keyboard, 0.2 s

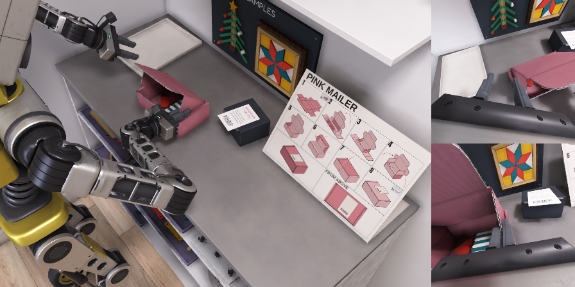R -108 1000 972, 72 19 67, 67 3 -74, 2. L -281 897 1152, 68 64 36, 25 26 -93, 40. Base. Camera 1090, -1 77 64, 100 1 0

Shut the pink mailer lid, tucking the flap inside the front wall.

R> x2 L> d11 r18 w7 i2 e11 j11 z9
